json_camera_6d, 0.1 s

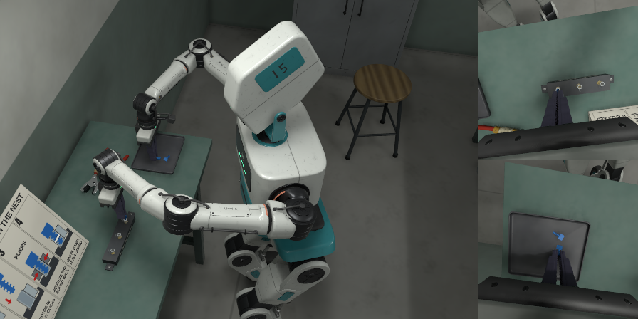R -318 -14 1857, -2 66 75, -18 73 -65, 7. L -382 177 1626, -1 66 75, -19 74 -65, 2. Base. Camera 1403, 2 -66 -75
{"right": {"position": [-0.318, -0.014, 1.857], "rotation": [0.983, 0.145, -0.109, -0.181, 0.735, -0.654], "gripper": 0.007}, "left": {"position": [-0.382, 0.177, 1.626], "rotation": [0.982, 0.149, -0.114, -0.187, 0.736, -0.651], "gripper": 0.002}, "base": [0.000, 0.000, 0.000]}

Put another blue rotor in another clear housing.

{"right": {"position": [-0.318, -0.014, 1.857], "rotation": [0.983, 0.145, -0.108, -0.181, 0.735, -0.654], "gripper": 0.000}, "left": {"position": [-0.382, 0.179, 1.629], "rotation": [0.982, 0.149, -0.114, -0.187, 0.736, -0.651], "gripper": 0.000}, "base": [0.000, 0.000, 0.000]}
